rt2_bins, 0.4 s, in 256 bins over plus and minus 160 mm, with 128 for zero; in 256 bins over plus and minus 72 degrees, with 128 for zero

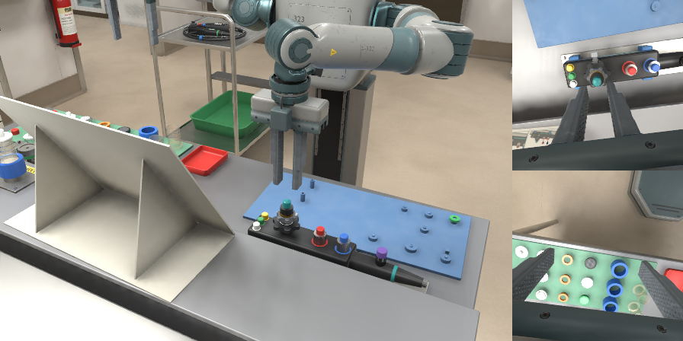R 344 -496 1131, 0 0 -100, 0 100 0, 128. L 741 170 1038, 0 0 -100, 1 100 0, 28. Base. Camera 1447 462 1520, -76 -39 -52, -45 89 -1

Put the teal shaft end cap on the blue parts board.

0 128 128 128 128 128 128 0 127 128 115 128 128 128 199 128 128 128
